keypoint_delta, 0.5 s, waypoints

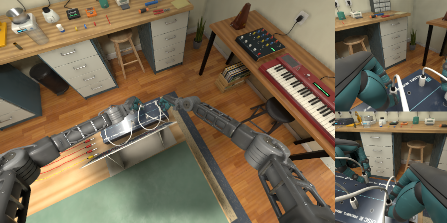R -43 741 362, -54 81 -24, -43 -2 90, 2, tips 15 35 124, 16 60 125, 7 45 63, -11 43 55. L -158 743 379, 48 87 12, 14 5 -99, 2, tips 15 -35 124, 16 -59 126, 6 -45 62, -10 -43 55. Base. Head 0 65. Camera 839, 0 91 42, 100 0 0

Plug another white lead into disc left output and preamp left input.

R501510500497499504501499496t502516494i503484494m500500500r500500500 L499510499500499505501500496t502483494i503516494m500500501r500500501 B500500500 E501500
